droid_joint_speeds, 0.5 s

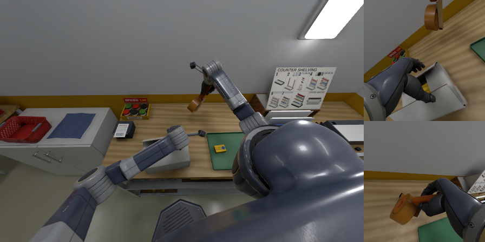R joints 56 61 -56 77 27 -88 64, 581 -460 301, 12 18 -98, 49 -87 -10, 16, tips 16 33 124, 20 64 124, 4 63 126, -12 51 118, -17 34 92. L joints -18 51 -72 79 14 -83 69, 412 -192 194, 0 0 -100, -95 32 0, 87, tips 15 4 124, 22 -98 125, 4 -98 125, -13 -99 122, -28 -99 105. Torso joints 775. Base. Head -29 51. Camera 103 -41 781, 55 -31 -78, -49 -87 0

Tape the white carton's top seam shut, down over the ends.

[0.27, -0.01, 0.26, 0.77, 0.66, -0.88, 1.04, 0.99, 0.000, 0.000, 0.000, 0.000, 0.000, 0.000, 0.000, 0.000, 0.000, 0.000, 0.000, 0.000, 0.000, 0.000, 0.000, 0.00, 0.00, 0.00, -0.01, 0.00, 0.00, 0.00, 0.09, 0.000, 0.000, 0.000, 0.000, 0.000, 0.000, 0.000, 0.000, 0.000, 0.000, 0.000, 0.000, 0.000, 0.000, 0.000, -0.001, 0.000, 0.000, 0.000, 0.00, 0.00]
